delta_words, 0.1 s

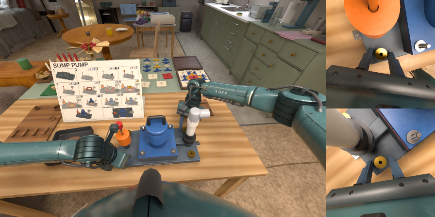R 108 508 385, -14 94 -32, -92 -1 39, 40. L -156 509 237, 14 94 31, 92 -1 -39, 40. Base. Camera 546, 0 70 72, 100 0 0

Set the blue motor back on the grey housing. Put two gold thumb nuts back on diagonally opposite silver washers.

R right 0 close 20 L right 0 close 20 B500500500
